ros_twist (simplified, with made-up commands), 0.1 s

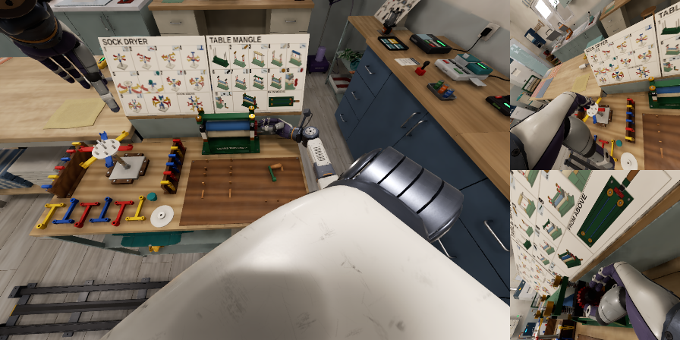R 553 -450 136, 58 81 2, 77 -54 -34, 32, tips 15 24 124, 24 70 125, 6 71 125, -10 40 63, -22 40 58. L 563 -5 477, 0 0 -100, -100 0 0, 96, tips 15 12 123, 21 -106 124, 4 -106 125, -13 -107 122, -28 -104 102. Base. Head -39 57. Camera 105 -43 692, 42 -34 -84, -63 -78 0

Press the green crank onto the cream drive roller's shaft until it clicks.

right_twist: {linear: {x: -0.099, y: -0.037, z: -0.029}, angular: {x: -0.46, y: 0.15, z: 0.17}}
right_gripper: {position: 0.032}
right_thumb: {thumb_x: 0.000, thumb_y: 0.000, thumb_z: 0.000}
right_index: {index_x: 0.000, index_y: 0.000, index_z: 0.000}
right_middle: {middle_x: 0.000, middle_y: 0.000, middle_z: 0.000}
right_ring: {ring_x: 0.000, ring_y: 0.000, ring_z: 0.012}
right_little: {little_x: 0.000, little_y: 0.000, little_z: 0.000}
left_twist: {linear: {x: 0.000, y: 0.000, z: 0.000}, angular: {x: 0.00, y: 0.00, z: 0.00}}
left_gripper: {position: 0.096}
left_thumb: {thumb_x: 0.000, thumb_y: 0.000, thumb_z: 0.000}
left_index: {index_x: 0.000, index_y: 0.000, index_z: 0.000}
left_middle: {middle_x: 0.000, middle_y: 0.000, middle_z: 0.000}
left_ring: {ring_x: 0.000, ring_y: 0.000, ring_z: 0.000}
left_little: {little_x: 0.000, little_y: 0.000, little_z: 0.000}
cmd_vel: {linear: {x: 0.000, y: 0.000}, angular: {z: 0.00}}
head: {pan: 0.00, tilt: 0.00}
